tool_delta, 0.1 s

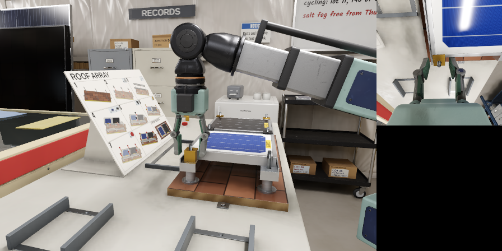R 4 180 561, 0 100 0, 96 0 -27, 44. Base. Camera 1157, 0 22 98, 100 0 0

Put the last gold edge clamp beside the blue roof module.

R500500490500500500500 B500500500
